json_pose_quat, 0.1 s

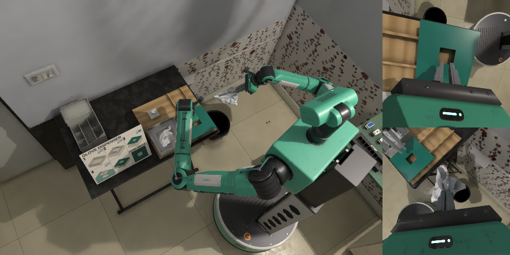R 532 -181 904, 42 40 -82, 68 -73 -1, 2. L 589 111 825, -8 -28 -96, -98 22 1, 14. Base. Camera 67 758 2383, 28 -35 -89, -68 -73 6
{"right": {"position": [0.532, -0.181, 0.904], "rotation": [0.116, -0.888, -0.346, -0.281], "gripper": 0.002}, "left": {"position": [0.589, 0.111, 0.825], "rotation": [0.119, 0.618, -0.772, 0.086], "gripper": 0.014}, "base": [0.000, 0.000, 0.000]}

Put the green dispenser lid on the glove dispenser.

{"right": {"gripper": 0.003}, "left": {"position": [0.586, 0.101, 0.824], "rotation": [0.120, 0.618, -0.772, 0.087]}}
